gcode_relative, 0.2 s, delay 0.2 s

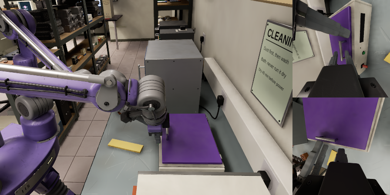R 532 49 142, -2 38 -93, 16 -91 -37, 0. L 531 115 155, 81 14 -57, -56 -9 -82, 23. Camera 632 -465 595, -22 85 -49, 97 23 -4

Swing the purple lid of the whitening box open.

T1 G91 G1 X0.5 Y-0.2 Z-8.7
T2 G91 G1 X6.3 Y1.6 Z-4.5 A0.0 B0.0 C0.0 S0.4
